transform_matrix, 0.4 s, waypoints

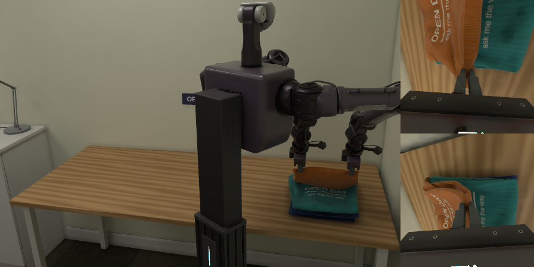R 491 -155 189, 33 22 -92, -76 -51 -40, 7. L 376 18 185, 33 22 -92, -77 -50 -40, 5. Base. Camera -953 -973 938, 59 74 -33, 77 -63 -5
right matrix: 0.552 -0.765 0.331 0.491 -0.834 -0.508 0.216 -0.155 0.003 -0.396 -0.918 0.189; gripper: 0.007
left matrix: 0.547 -0.767 0.335 0.376 -0.837 -0.502 0.217 0.018 0.002 -0.399 -0.917 0.185; gripper: 0.005
base: 0.000 0.000 0.000

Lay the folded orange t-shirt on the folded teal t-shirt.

right matrix: 0.552 -0.756 0.352 0.448 -0.834 -0.501 0.231 -0.186 0.001 -0.421 -0.907 0.123; gripper: 0.006
left matrix: 0.547 -0.759 0.353 0.333 -0.837 -0.497 0.228 -0.013 0.002 -0.421 -0.907 0.121; gripper: 0.000
